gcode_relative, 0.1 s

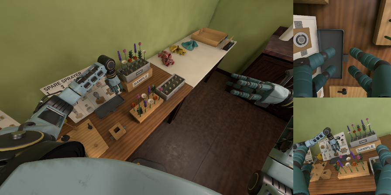R 478 -249 421, 31 95 -7, 86 -31 -41, 112, tips 19 -66 131, 19 66 131, -19 66 131, -19 -66 131. L 510 338 171, 0 0 -100, -48 -88 0, 23, tips 19 20 131, 19 -19 131, -19 -19 131, -19 19 131. Base. Camera 125 18 696, 58 15 -80, 25 -97 0

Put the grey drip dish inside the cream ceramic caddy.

T2 G91 G1 X0.2 Y0.1 Z-19.5 A0.0 B0.1 C-0.6 S23.0
